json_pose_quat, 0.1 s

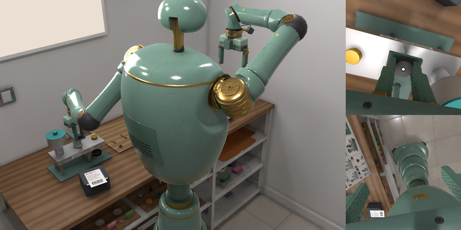R 347 26 582, 0 0 -100, 0 -100 0, 110. L -134 581 196, 0 0 -100, -100 -3 0, 23. Base. Camera -766 -837 1113, 58 65 -48, 74 -68 -3
{"right": {"position": [0.347, 0.026, 0.582], "rotation": [0.000, -1.000, 0.000, 0.001], "gripper": 0.110}, "left": {"position": [-0.134, 0.581, 0.196], "rotation": [0.000, -0.719, 0.695, -0.001], "gripper": 0.023}, "base": [0.000, 0.000, 0.000]}

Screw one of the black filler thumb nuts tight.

{"left": {"position": [-0.135, 0.581, 0.196], "gripper": 0.038}}
